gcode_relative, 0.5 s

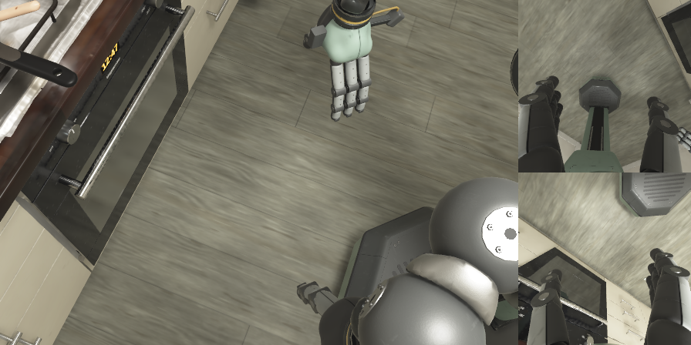R 332 -424 895, 0 0 -100, 0 100 0, 126, tips 0 -75 145, 23 74 147, 0 74 147, -23 74 147. L 560 -22 1026, 0 0 -100, 0 -100 0, 126, tips 0 76 145, 23 -74 147, 0 -74 147, -23 -74 147. Camera 692 -45 1578, -23 -34 -91, -91 40 8

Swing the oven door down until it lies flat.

T1 G91 G1 X0.4 Y0.3 Z-26.0
T2 G91 G1 X0.4 Y0.8 Z-26.3
